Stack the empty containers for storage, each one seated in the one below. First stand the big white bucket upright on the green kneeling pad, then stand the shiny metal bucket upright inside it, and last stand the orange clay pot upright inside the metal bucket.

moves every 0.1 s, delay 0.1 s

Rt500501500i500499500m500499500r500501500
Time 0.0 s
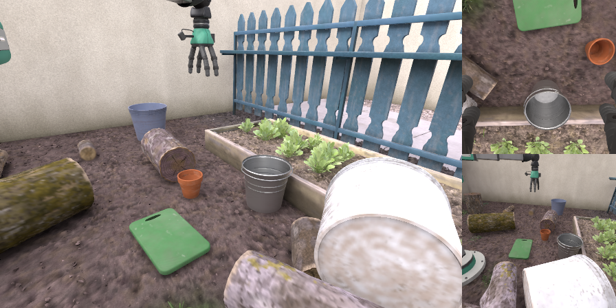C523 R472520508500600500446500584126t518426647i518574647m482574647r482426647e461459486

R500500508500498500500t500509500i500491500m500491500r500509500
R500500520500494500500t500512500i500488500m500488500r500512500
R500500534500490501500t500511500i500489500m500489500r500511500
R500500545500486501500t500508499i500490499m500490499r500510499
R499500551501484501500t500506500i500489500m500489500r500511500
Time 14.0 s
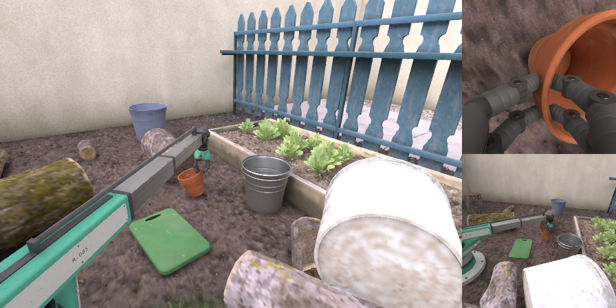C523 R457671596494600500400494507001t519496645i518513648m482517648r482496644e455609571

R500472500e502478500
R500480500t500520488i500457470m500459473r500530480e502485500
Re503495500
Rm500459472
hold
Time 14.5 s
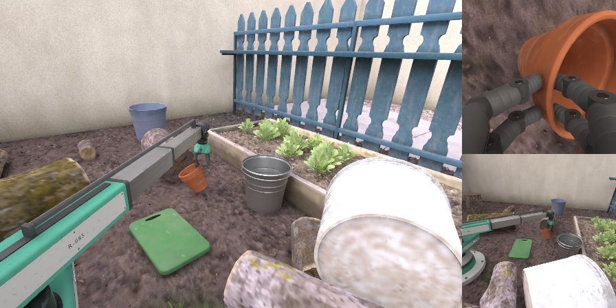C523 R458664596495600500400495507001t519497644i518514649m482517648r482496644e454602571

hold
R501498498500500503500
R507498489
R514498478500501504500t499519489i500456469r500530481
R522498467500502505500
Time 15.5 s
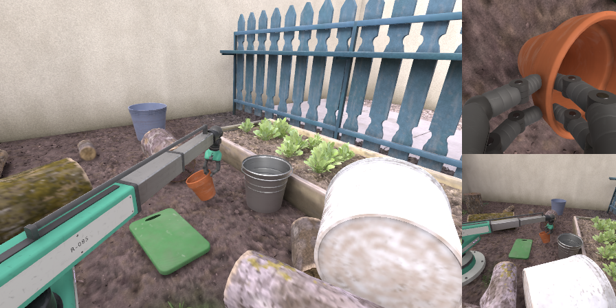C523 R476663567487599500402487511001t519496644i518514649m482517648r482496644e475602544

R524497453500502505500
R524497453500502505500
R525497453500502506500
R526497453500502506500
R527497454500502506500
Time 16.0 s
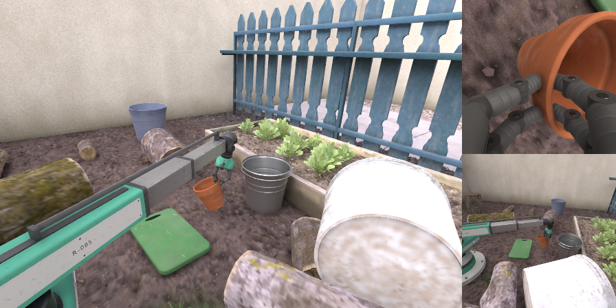C523 R491662541480598500403480515001t519496644i518514649m482517648r482496644e491602519

R529497455501502506500t500518490i500456467m500459470r500528483
R533496457501502506500
R535496460501503506500
R538495462501503507500
R540495464502502507500
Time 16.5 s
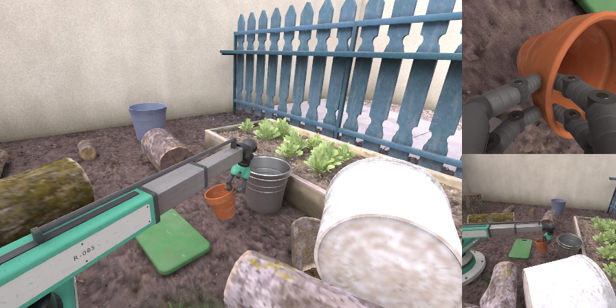C523 R508662520473596502406473519001t519496645i518514649m482517648r482495644e507602500

R541495465502502507500
R540495466502503506500m500458469r500528484
R536495469503503506500
R531495473503502506500
R523496479502501505500t499518491i500455466r500528485
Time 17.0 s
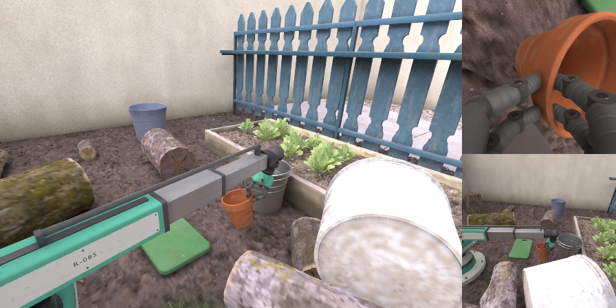C523 R531660502466594508409465522001t519496645i518514649m482517648r482495644e534602479

R516496485501501504500
R508497493
hold
R500497500
R500497500501500503500
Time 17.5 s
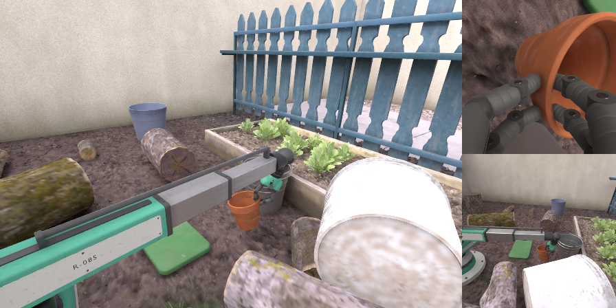C523 R535660498464593508410463523002t519496645i518513649m482516648r482495645e539602475

Ri500455465m500458468r501527485
R501501500e504506499
R501509500501500503500e504513499
R500517500e502519499
R500523500e500522499
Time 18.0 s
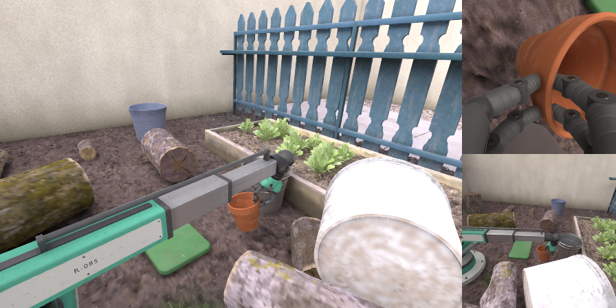C523 R535665498464593509410463523002t519496645i518513649m482516648r482495645e539607475

R500523500501500503500e500522500
R501523500t499517490m500458467r501527486e501521499
R501522499e502521499
R501522499e502521499
R501519500e504521499
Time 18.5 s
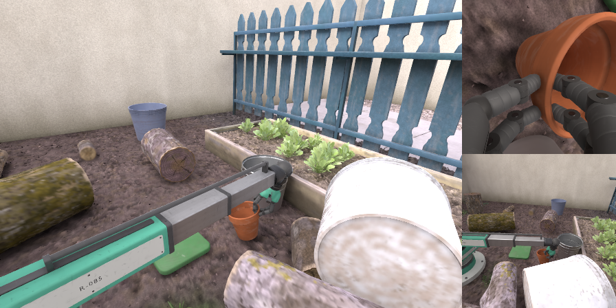C523 R536677497465593509410464523002t518495645i518512648m482515647r482494645e539620475

R499513501t500524485i500459472m500463477r500534476e504518499
R500505500t500525484i500461473m500466478r500535475e500508500
hold
hold
R500498500501500503500
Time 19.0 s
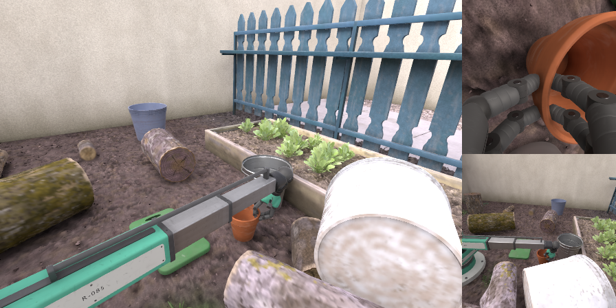C523 R536681498463592509410462522001t519495644i518512648m482515646r482495645e540624475

hold
hold
hold
hold
R500498500501500503500
hold
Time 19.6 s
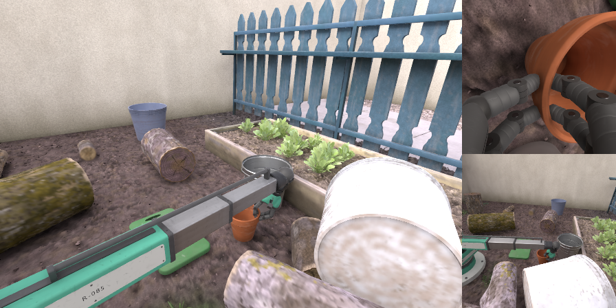C523 R535681497461591510411459522001t519495644i518512648m482515646r482495645e541624474

hold
R500498500
R500500500499500498500t500515492i500473486m500477489r500522487
Rt500503499i500495499m500496499r500504499
Rt500499500i500501500m500501500r500499500
Rt500498500i500502500m500502500r500497500
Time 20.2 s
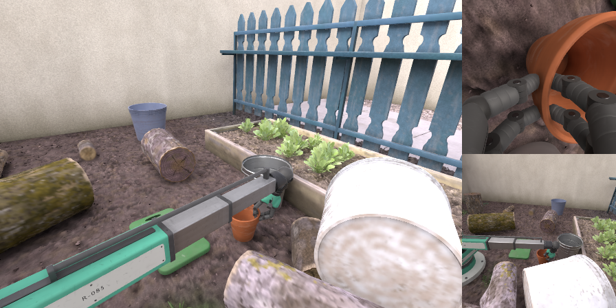C523 R535681497463592510410461522003t519494645i518514649m482516647r482495645e540624474

Rt500497499i500503499m500503499r500495500
Rt500493500i500506499m500505499r500491501
Rt500481501i500514498m500515499r500483501
Rt500482502i500512499m500513500r500483501
Ri500508499m500507500r500487501
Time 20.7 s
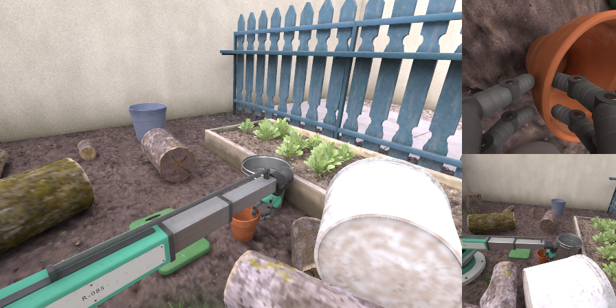C523 R536681497462592510411461522027t519481646i518523647m482526646r482482646e540624474

Rm500499501
hold
Rm500498500
Rr500499500
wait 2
R500499500
R500497500
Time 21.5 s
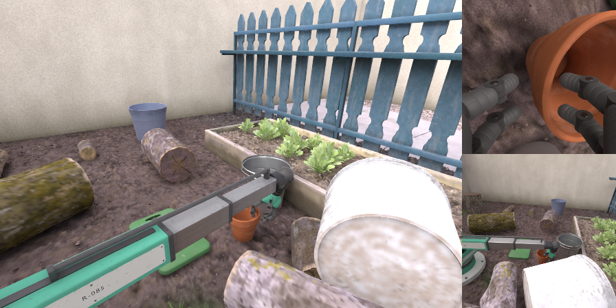C523 R536681497462592510411461522040t519473646i518528646m482528646r482472646e540624474

R500495500
R500491500e501492499
R500488500e501488499
R500484500e501485499
R500482500e500482500
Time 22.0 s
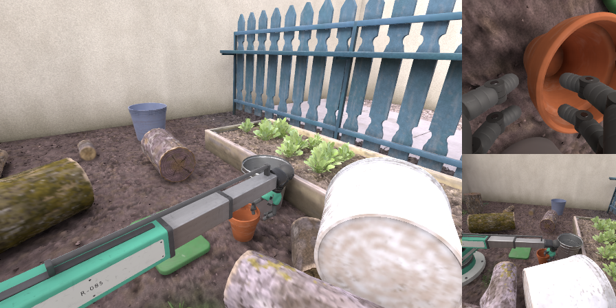C523 R536675497462592510411461522040t519473646i518528646m482528646r482472646e540619474

R500479500e501480499
R500476500e502479499
R500473500e503478499
R500471500500500500500e504479499
R500472500e503479499
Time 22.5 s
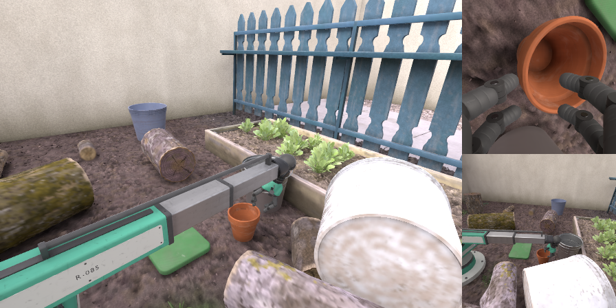C523 R535664497461591510411459522040t519473646i518528646m482528646r482472646e541609474

R500473500e501479499
R500474500e500479500
R500473500e500479500
R500473500e501479500
R500474500e500479500
